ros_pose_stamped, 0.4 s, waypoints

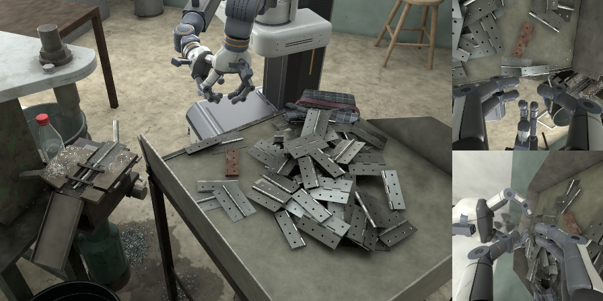R 431 573 167, -1 99 -11, 31 -10 -95, 25, tips 0 -22 145, 12 20 146, -12 20 147. L 433 625 154, 17 -2 -99, 99 0 17, 25, tips 0 23 131, 12 -20 131, -12 -20 131. Camera 778 1414 731, -31 -70 -65, -91 40 0
right_pose: {position: {x: 0.4308, y: 0.5730, z: 0.1671}, orientation: {x: -0.735, y: -0.118, z: -0.102, w: 0.659}}
right_gripper: {position: 0.0247}
right_thumb: {thumb_x: 0.0000, thumb_y: -0.0216, thumb_z: 0.1451}
right_index: {index_x: 0.0115, index_y: 0.0201, index_z: 0.1463}
right_middle: {middle_x: -0.0115, middle_y: 0.0203, middle_z: 0.1467}
left_pose: {position: {x: 0.4326, y: 0.6247, z: 0.1535}, orientation: {x: 0.706, y: 0.703, z: 0.051, w: 0.068}}
left_gripper: {position: 0.0254}
left_thumb: {thumb_x: 0.0000, thumb_y: 0.0226, thumb_z: 0.1306}
left_index: {index_x: 0.0115, index_y: -0.0198, index_z: 0.1309}
left_middle: {middle_x: -0.0115, middle_y: -0.0199, middle_z: 0.1310}

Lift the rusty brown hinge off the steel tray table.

right_pose: {position: {x: 0.4311, y: 0.4798, z: 0.1833}, orientation: {x: -0.735, y: -0.117, z: -0.102, w: 0.660}}
right_gripper: {position: 0.0258}
right_thumb: {thumb_x: 0.0000, thumb_y: -0.0222, thumb_z: 0.1451}
right_index: {index_x: 0.0115, index_y: 0.0209, index_z: 0.1463}
right_middle: {middle_x: -0.0115, middle_y: 0.0212, middle_z: 0.1467}
left_pose: {position: {x: 0.4388, y: 0.6714, z: 0.0518}, orientation: {x: 0.825, y: 0.565, z: -0.014, w: -0.023}}
left_gripper: {position: 0.0364}
left_thumb: {thumb_x: 0.0000, thumb_y: 0.0274, thumb_z: 0.1294}
left_index: {index_x: 0.0115, index_y: -0.0252, index_z: 0.1308}
left_middle: {middle_x: -0.0115, middle_y: -0.0256, middle_z: 0.1309}
